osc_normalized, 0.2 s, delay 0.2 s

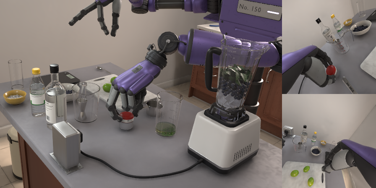R 819 -442 304, 12 20 -97, 94 -34 5, 97, tips 33 57 223, 36 91 217, 8 268 178, -30 253 170, -67 216 148. L 1015 -11 71, 0 0 -100, -98 20 0, 53, tips 26 -41 218, 42 -121 219, 11 -121 219, -18 -72 100, -38 -72 91. Camera 1731 846 682, -61 -67 -42, -76 65 8

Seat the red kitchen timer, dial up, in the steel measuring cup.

[0.000, 0.000, 0.000, 0.000, 0.000, 0.000, -0.15, 0.000, 0.000, 0.000, 0.000, 0.000, 0.000, 0.000, 0.000, 0.000, 0.000, 0.000, 0.000, 0.000, 0.000, 0.000, -0.138, -0.040, 0.187, -0.004, -0.004, -0.091, 0.54, 0.000, 0.000, 0.000, 0.000, 0.000, 0.000, 0.000, 0.000, 0.000, 0.000, -0.004, -0.008, -0.004, -0.006, -0.004]
